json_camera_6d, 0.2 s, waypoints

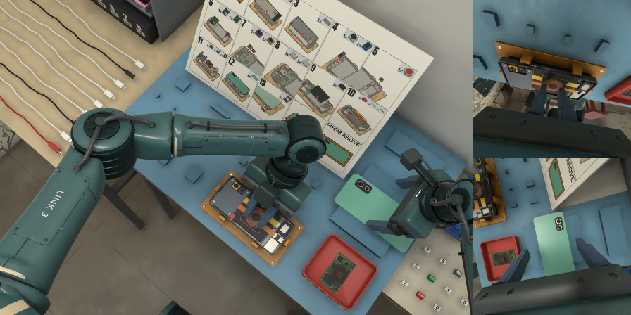R 280 86 807, -27 12 96, 63 -73 27, 90. L 38 110 830, -33 66 67, 77 60 -22, 22. Base. Camera 861, 1 -34 -94
{"right": {"position": [0.280, 0.086, 0.807], "rotation": [-0.728, -0.674, -0.123, 0.631, -0.729, 0.265], "gripper": 0.090}, "left": {"position": [0.038, 0.110, 0.830], "rotation": [0.547, -0.448, 0.707, 0.771, 0.599, -0.217], "gripper": 0.022}, "base": [0.000, 0.000, 0.000]}

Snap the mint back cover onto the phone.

{"right": {"position": [0.280, 0.086, 0.807], "rotation": [-0.728, -0.675, -0.123, 0.631, -0.729, 0.266], "gripper": 0.090}, "left": {"position": [0.033, 0.103, 0.816], "rotation": [0.551, -0.462, 0.695, 0.771, 0.600, -0.213], "gripper": 0.022}, "base": [0.000, 0.000, 0.000]}
